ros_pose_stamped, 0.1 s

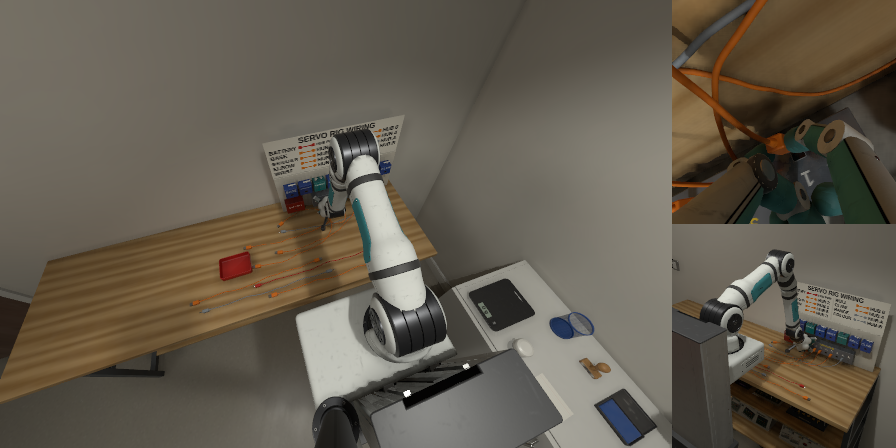R 708 -28 48, 66 -4 -75, 75 5 66, 38, tips 0 28 100, 11 -2 145, 16 22 108, -15 20 107, -15 -4 147. Camera 11 163 950, 53 -19 -83, -33 -95 0
pose: {position: {x: 0.7079, y: -0.0278, z: 0.0479}, orientation: {x: 0.649, y: 0.673, z: 0.229, w: 0.271}}
gripper: {position: 0.0378}
thumb: {thumb_x: 0.0000, thumb_y: 0.0282, thumb_z: 0.0998}
index: {index_x: 0.0114, index_y: -0.0020, index_z: 0.1449}
middle: {middle_x: 0.0161, middle_y: 0.0216, middle_z: 0.1079}
ring: {ring_x: -0.0153, ring_y: 0.0204, ring_z: 0.1072}
little: {little_x: -0.0150, little_y: -0.0044, little_z: 0.1469}

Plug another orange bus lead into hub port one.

pose: {position: {x: 0.7114, y: -0.0262, z: 0.0529}, orientation: {x: 0.638, y: 0.682, z: 0.211, w: 0.288}}
gripper: {position: 0.0380}
thumb: {thumb_x: 0.0000, thumb_y: 0.0282, thumb_z: 0.0997}
index: {index_x: 0.0033, index_y: -0.0017, index_z: 0.1407}
middle: {middle_x: 0.0161, middle_y: 0.0217, middle_z: 0.1079}
ring: {ring_x: -0.0154, ring_y: 0.0206, ring_z: 0.1074}
little: {little_x: -0.0061, little_y: -0.0031, little_z: 0.1426}
